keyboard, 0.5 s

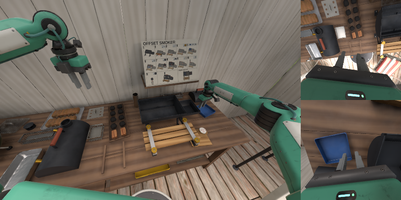R 427 590 597, 0 100 0, -90 0 -44, 26. L -291 239 369, 0 100 0, 99 0 -12, 36. Base. Head 6 41. Camera 680, 0 66 75, 100 0 0

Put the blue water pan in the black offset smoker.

R> d6 f26 s2
